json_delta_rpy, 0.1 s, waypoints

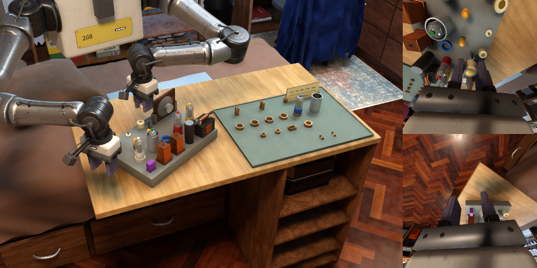R 579 -236 979, 0 0 -100, -87 -49 0, 42. L 344 8 955, 0 0 -100, -95 -31 0, 26. Base. Camera 1488 -525 1829, -65 43 -62, 55 84 1

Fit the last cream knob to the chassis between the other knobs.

{"right": {"position": {"x": -0.2, "y": 0.1, "z": -0.1}, "rotation": {"roll": 0.2, "pitch": 0.0, "yaw": 0.8}}, "left": {"position": {"x": -31.8, "y": -53.1, "z": -62.6}, "rotation": {"roll": -0.1, "pitch": 0.0, "yaw": -0.2}, "grip": 0.01}, "base": {"forward": 0.2, "left": -0.1, "turn_left": 0.0}}
